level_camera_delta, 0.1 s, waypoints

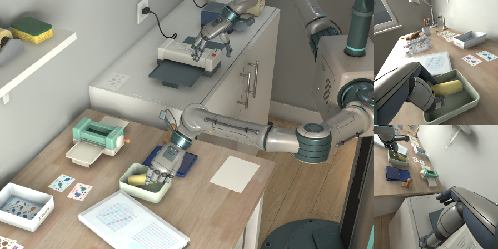R 101 1014 1816, 0 100 0, -96 0 -28, 93, tips 15 -10 122, 21 103 119, 4 105 123, -13 105 119, -28 101 98. L -87 1183 1387, -37 92 17, 41 0 91, 9, tips 16 -25 122, 16 -65 123, 7 -33 70, -8 -29 64, -17 -31 56. Camera 1233, 1 58 81, 100 -2 0

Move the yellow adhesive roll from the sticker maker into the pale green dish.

R500499500 L508520496489500476491t502482495i502514497m500500500r500500500l500500501
